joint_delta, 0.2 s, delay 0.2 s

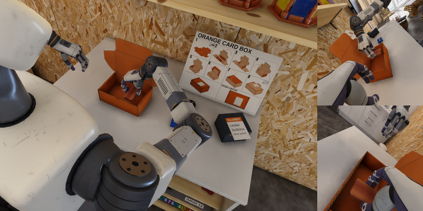R joints 58 9 -67 72 80 -67 -44, 535 93 81, 0 0 -100, -9 100 0, 40, tips 15 17 124, 23 72 125, 6 73 125, -10 42 56, -22 42 51. L joints 36 82 -49 105 122 -50 -63, 461 335 156, 7 -16 -98, -41 89 -17, 35, tips 15 -21 124, 24 -72 126, 6 -72 126, -10 -40 66, -22 -39 59. Torso joints 690. Base. Camera -32 -313 823, 58 27 -77, 50 -86 8

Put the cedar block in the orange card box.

R462483492441485541446485t501518496i499491498m501492497r500499500l501499501 L500500500500500500500499t500500500m501501500r500500500l500500500
